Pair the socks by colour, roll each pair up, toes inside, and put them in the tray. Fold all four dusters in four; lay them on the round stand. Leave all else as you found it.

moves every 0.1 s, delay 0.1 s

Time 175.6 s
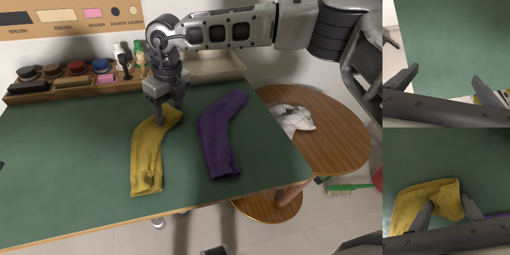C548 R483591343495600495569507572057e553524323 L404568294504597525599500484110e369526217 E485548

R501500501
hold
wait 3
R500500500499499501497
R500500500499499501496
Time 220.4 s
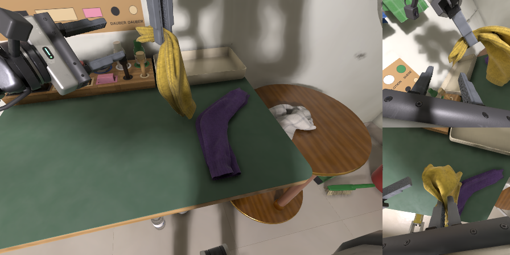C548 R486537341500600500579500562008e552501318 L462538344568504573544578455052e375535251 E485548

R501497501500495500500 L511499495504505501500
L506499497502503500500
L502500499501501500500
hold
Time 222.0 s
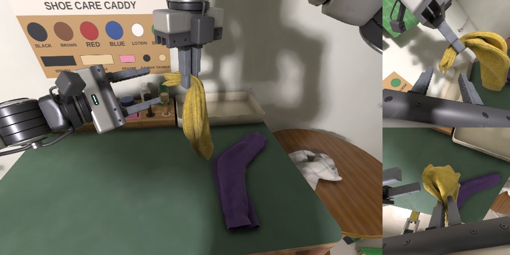C536 R498540339500600500581500558008e561504309 L480541342581500558534582453052e379540264 E492537

hold
hold
hold
hold
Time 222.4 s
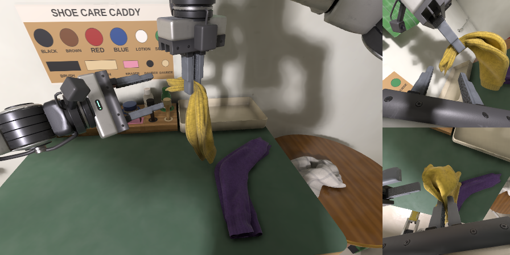C536 R499540339500600500582500558008e562505308 L481541342582500558533582453052e380541265 E492536

hold
hold
hold
hold
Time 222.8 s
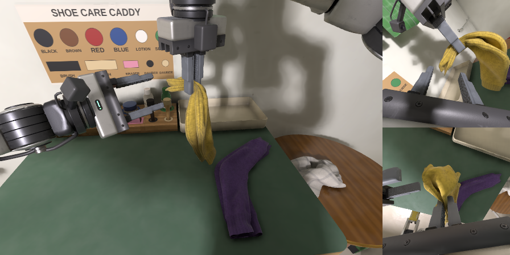C536 R499540339500600500582500558008e562505308 L481541342582500558533582453052e380541265 E492536

hold
hold
hold
hold
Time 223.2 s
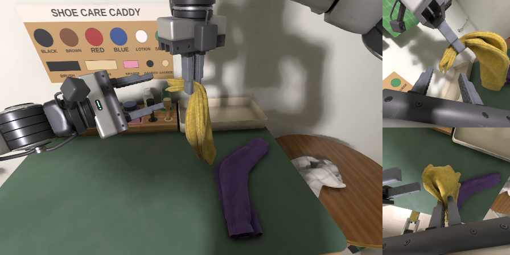C536 R499540339500600500582500558008e562505308 L481541342582500558533582453052e380541265 E492536

hold
hold
hold
hold
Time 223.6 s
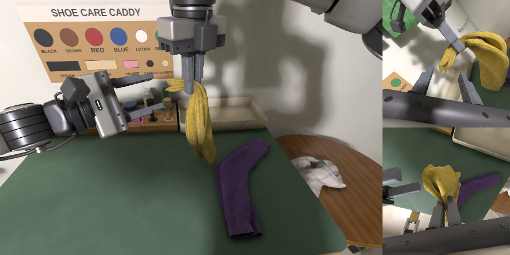C536 R499540339500600500582500558008e562505308 L481541342582500558533582453052e380541265 E492536

hold
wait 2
R498500497
R494500495
R490500492
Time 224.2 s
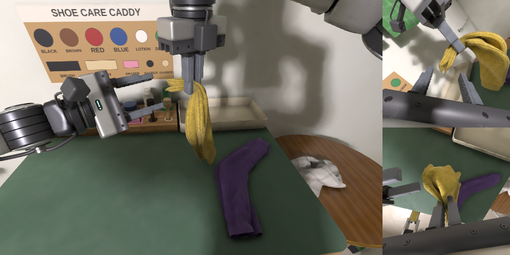C536 R499540339500600500582500557008e562505308 L481541342582500558533582453052e380541265 E492536

R487500490
R486500489
R485501488
R485501488
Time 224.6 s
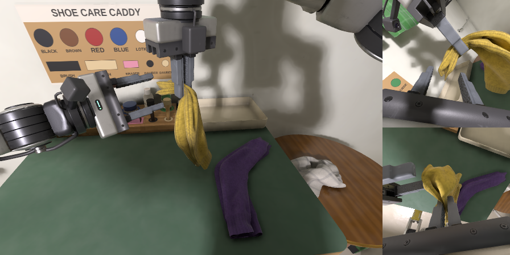C536 R493540334500600500582500558008e557504308 L481541342582500558533582453052e380541265 E492536

R485500489
R485500489
R486501490
R489501491
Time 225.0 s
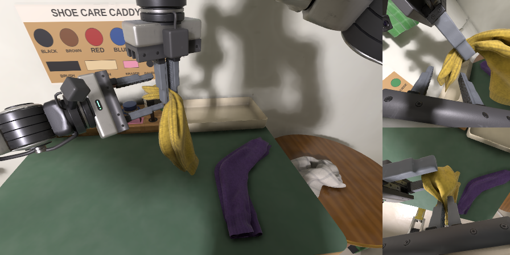C536 R487540330500600500582500558008e554503308 L481541342582500558533582453052e380541265 E492536

R493500494
R496500497
hold
R500500500
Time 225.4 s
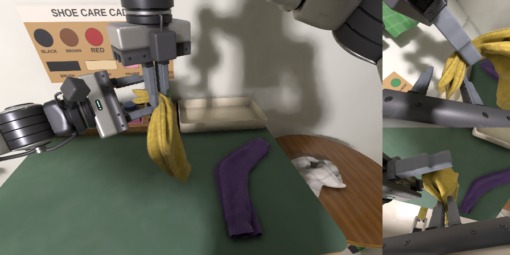C536 R484541327500600500582500558008e551503308 L481541342582500558533582453052e380541265 E492536

hold
hold
hold
hold
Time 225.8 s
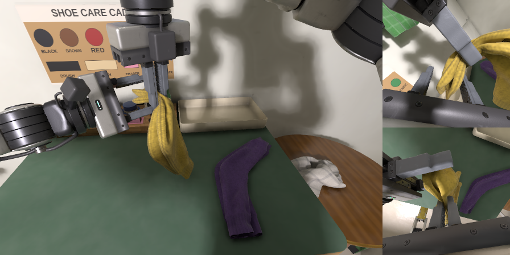C536 R484541327500600500582500558008e551503308 L481541342582500558533582453052e380541265 E492536

hold
hold
hold
hold
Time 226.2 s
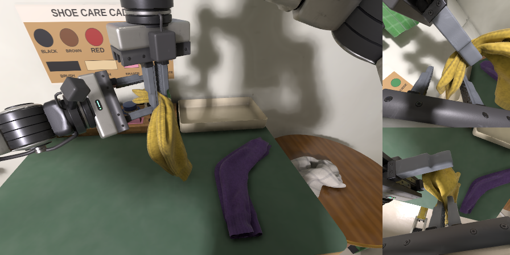C536 R484541327500600500582500558008e551503308 L481541342582500558533582453052e380541265 E492536

hold
hold
hold
hold
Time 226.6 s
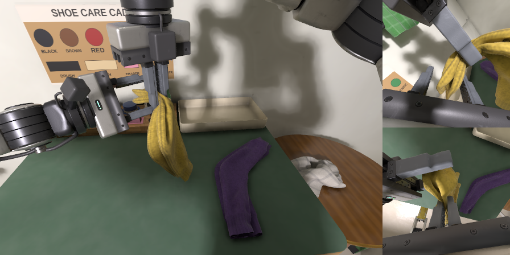C536 R484541327500600500582500558008e551503308 L481541342582500558533582453052e380541265 E492536

hold
hold
L500500500500500500494
hold
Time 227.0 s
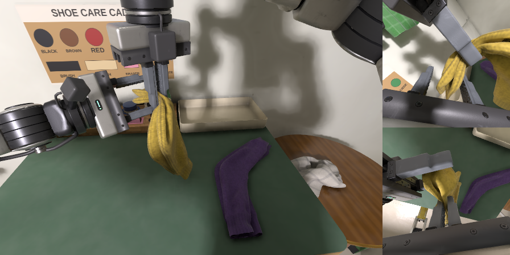C536 R484541327500600500582500558008e551503308 L481541342582500558533582453052e380541265 E492536

L500500500500500500494
hold
L500500500500500500494
hold
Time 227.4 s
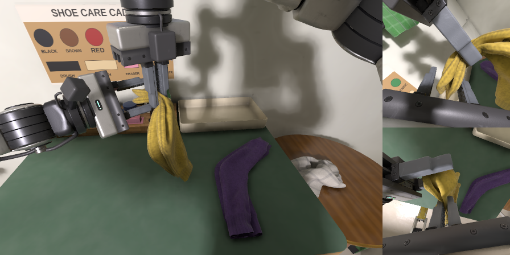C536 R484541327500600500582500558008e551503308 L481541342582500558533582453041e380541265 E492536

L500500500500500500494
hold
L500500500500500500494
hold
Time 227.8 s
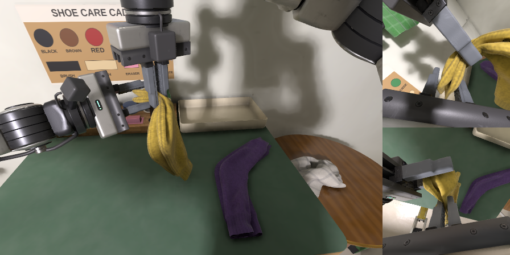C536 R484541327500600500582500558008e551503308 L481541342582500558533582453022e380541265 E492536

L500500500500500500494
hold
L500500500500500500494
hold
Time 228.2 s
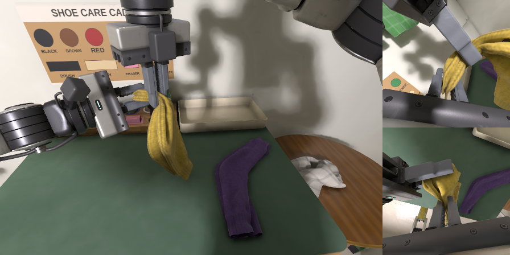C536 R484541327500600500582500558008e551503308 L481541342582500558533582453017e380541265 E492536

L500500500500500500497
hold
L500500500500500500497
hold
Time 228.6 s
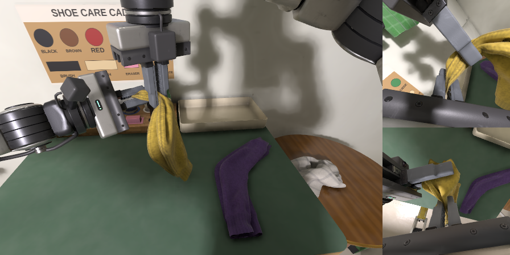C536 R484541327500600500582500558008e551503308 L481541342582500558533582453006e380541265 E492536

hold
hold
hold
L500500500500500500504
R500500500500500499500
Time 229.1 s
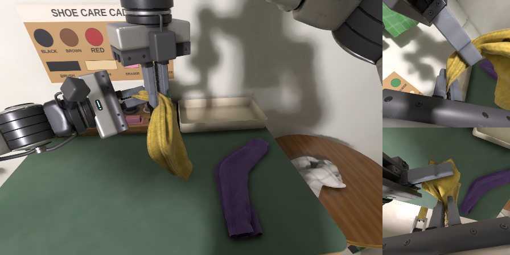C536 R484541327500600500582500558008e551503308 L481541342582500558533582453004e380541265 E492536

hold
hold
hold
R500498500 L500498500
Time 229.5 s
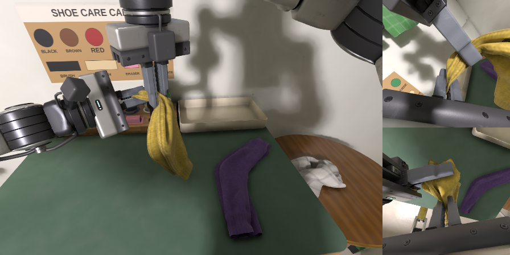C536 R484541327500600500582500557008e551503308 L481541342582500558533582453004e380541265 E492536

R500492500e501491500 L499492500e500492500
R500484500e501483500 L500484500e500484499
R500478499e501478500 L500477499e500477500
R500474500e500476499 L500474500e500474500
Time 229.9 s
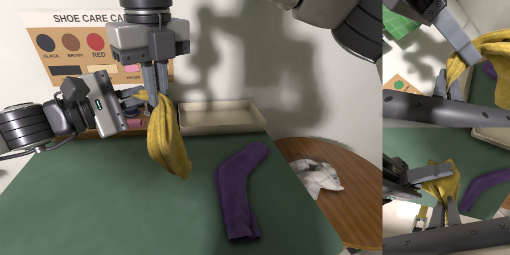C536 R484540327500600500582500557008e551504308 L481541342582500558533582453004e380542265 E492536

R500473500e499476499 L500474500e500474500
R500476500e500478499 L500477500e500477500
R500479500e500480500 L500479500e500479500
R500480500e500480500 L500480500e500480500
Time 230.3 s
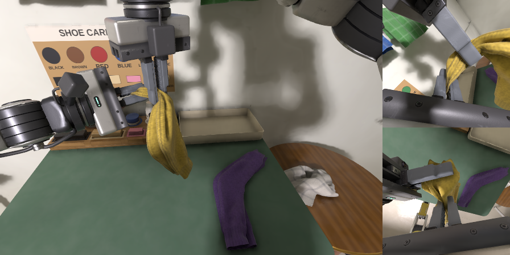C536 R484539327500600500582500557008e551503308 L481539342582500558533582453004e380540265 E492536

R500481500e500480500 L500480500e500480500
R500484500e501481501 L500484500e500483500
R500491500e502487501 L500491500e500490499
hold
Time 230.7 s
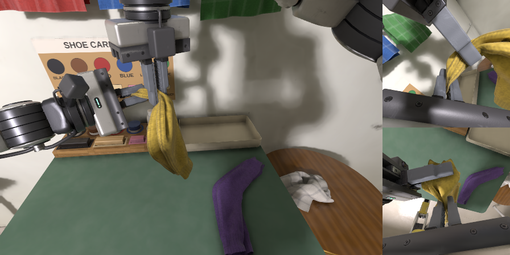C536 R484540327500600500582500557008e551503308 L481540342582500558533582453004e380541265 E492536

hold
hold
L500499500
hold
hold
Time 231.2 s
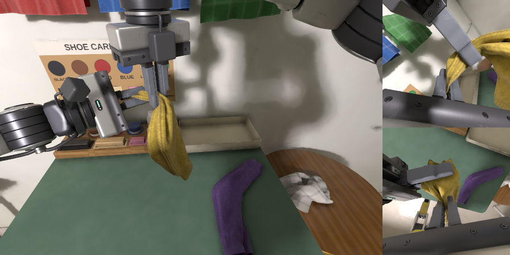C536 R484541327500600500582500557008e551503308 L481541342582500558533582453004e380541265 E492536

hold
R500495500500499500540
R501490501500500500540
R505485503500500500540e502489495
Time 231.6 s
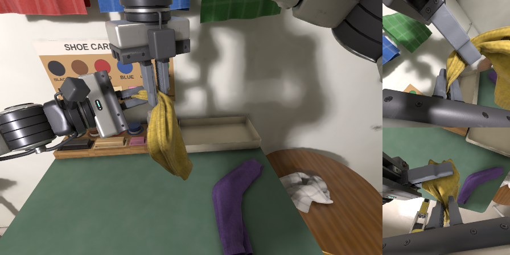C536 R484539327500600500582500558026e551502308 L481541342582500558533582453004e380541265 E492536

R509483506500500500529e505485493
R514486510e507489495
R518491513501500499500e509495497
R521496515502500497500e510494496
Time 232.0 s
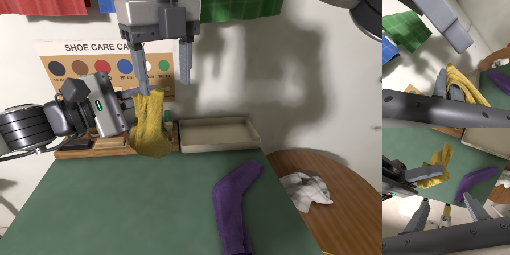C536 R490533331501600500582499557070e554497305 L481541342582500558533582453004e380541265 E492536

R521499516503500496500e509491495
R521500516503500495500e509493495
R522501515503500495500e509498498
R522501516503500496500
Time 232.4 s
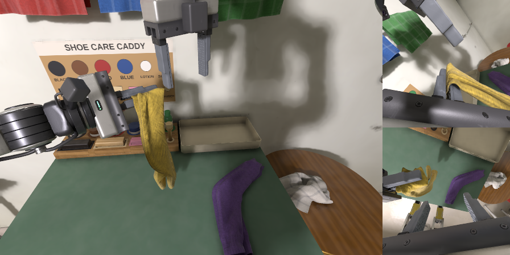C536 R498533337507600504582492557070e557495304 L481541342582500558533582453004e380541265 E492536

R521501516503499496500
R521501515503500496500e509497497
R521502515503500497500e509493495
R520502514503500497500e508495496
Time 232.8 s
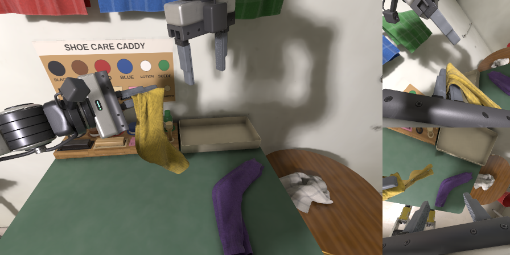C536 R507533344512599508581485557070e561495303 L481541342582500558533582453004e380541265 E492536

R519502514502500497500
R515502511502500498500
R511502508501500498500
hold
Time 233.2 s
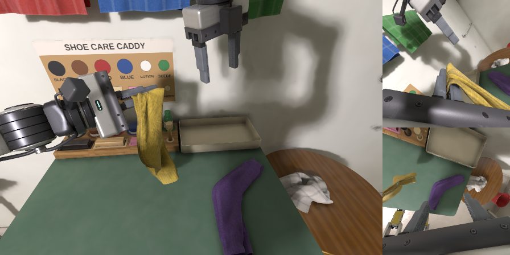C536 R515534349516598511580480557070e564494302 L481541342582500558533582453004e380541265 E492536

R501500501
hold
hold
hold
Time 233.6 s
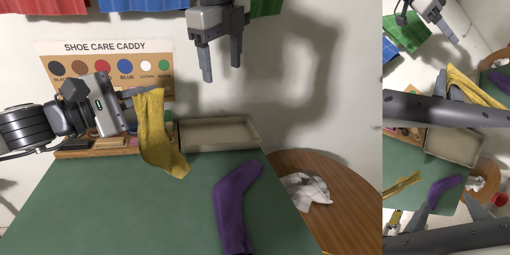C536 R516534350517598511580480557070e564494302 L481541342582500558533582453004e380541265 E492536

hold
hold
hold
hold
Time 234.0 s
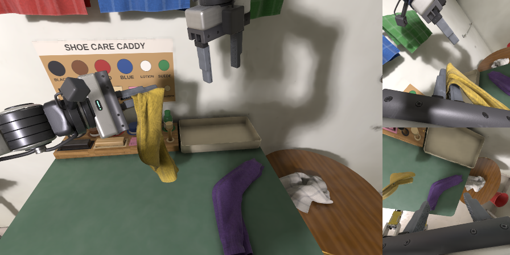C536 R516534350517598511580480557070e564494302 L481541342582500558533582453004e380541265 E492536

hold
hold
hold
hold
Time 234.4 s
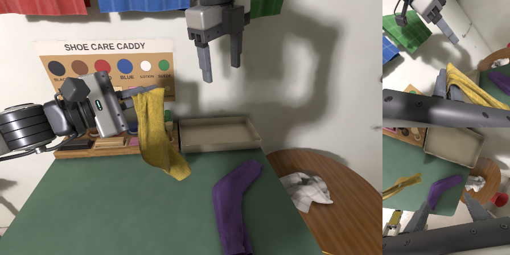C536 R516534350517598511580480557070e564494302 L481541342582500558533582453004e380541265 E492536

hold
hold
hold
hold
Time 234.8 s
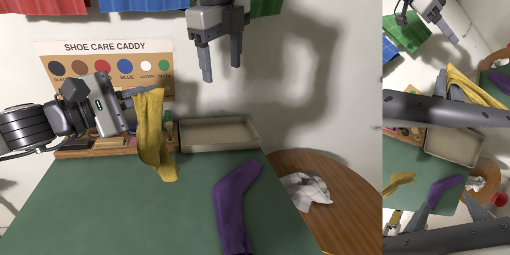C536 R516534350517598511580480557070e564494302 L481541342582500558533582453004e380541265 E492536

hold
hold
hold
hold
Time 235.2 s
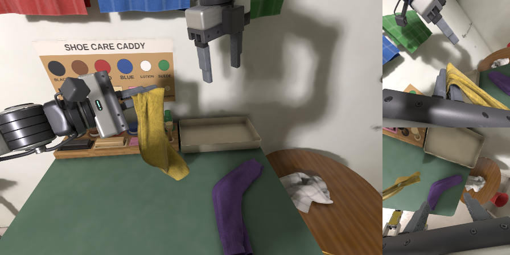C536 R516534350517598511580480557070e564494302 L481541342582500558533582453004e380541265 E492536

hold
hold
hold
hold
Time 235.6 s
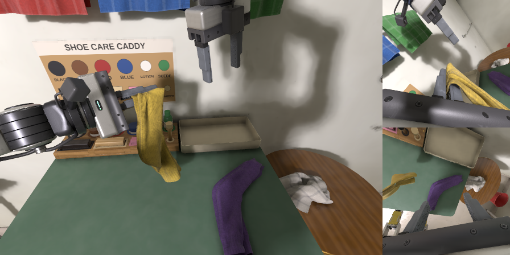C536 R516534350517598511580480557070e564494302 L481541342582500558533582453004e380541265 E492536

hold
hold
hold
hold
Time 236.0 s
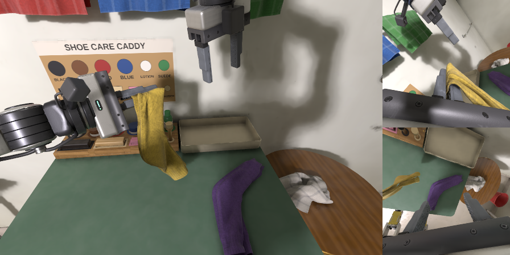C536 R516534350517598511580480557070e564494302 L481541342582500558533582453004e380541265 E492536

hold
hold
hold
hold
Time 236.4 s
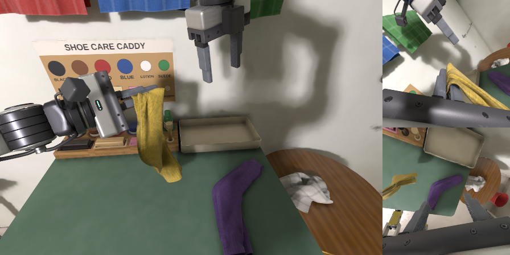C536 R516534350517598511580480557070e564494302 L481541342582500558533582453004e380541265 E492536

hold
hold
hold
hold
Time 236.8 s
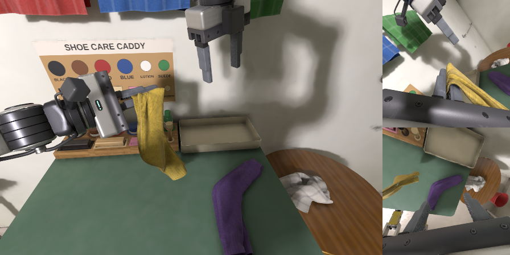C536 R516534350517598511580480557070e564494302 L481541342582500558533582453004e380541265 E492536

hold
hold
hold
hold
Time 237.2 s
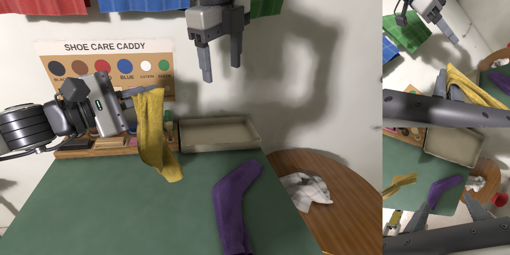C536 R516534350517598511580480557070e564494302 L481541342582500558533582453004e380541265 E492536

hold
hold
hold
hold
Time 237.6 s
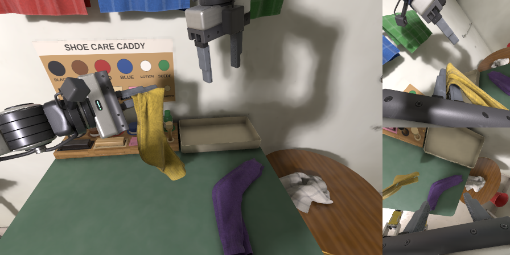C536 R516534350517598511580480557070e564494302 L481541342582500558533582453004e380541265 E492536

hold
hold
hold
hold
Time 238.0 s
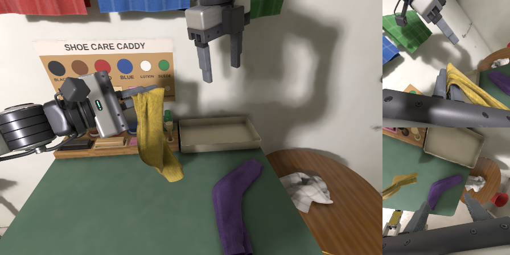C536 R516534350517598511580480557070e564494302 L481541342582500558533582453004e380541265 E492536

hold
hold
hold
L500500500494500496500
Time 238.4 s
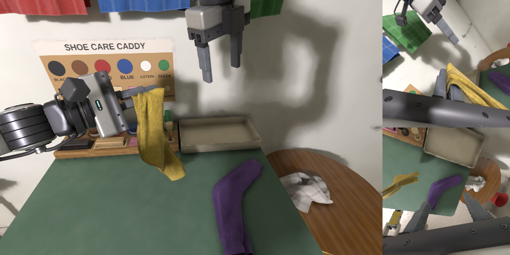C536 R516534350517598511580480557070e564494302 L481541342582500558533582453004e380541265 E492536

L500500500488500491500
L500500500482500487500
L500500500476500483500
L500500500473500481500
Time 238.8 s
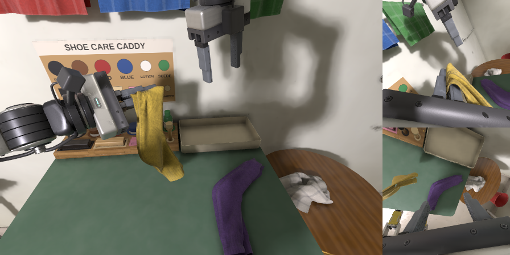C536 R516534350517598511580480557070e564494302 L481541342582500558544564437004e380541265 E492536

L500500500473500481500
L500500500474500481500
L500500500474500481500
L500500500474500481500
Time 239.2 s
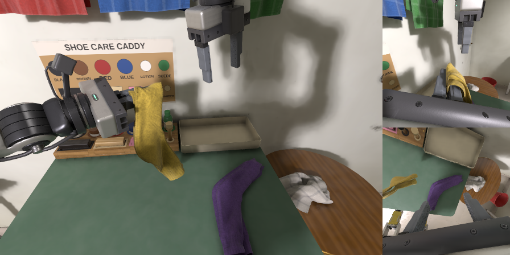C536 R516534350517598511580480557070e564494302 L481541342582500558557520420004e380541265 E492536

L500500500474500481500
L500500500473500481500
L500500500473500481500
L500500500474500481500
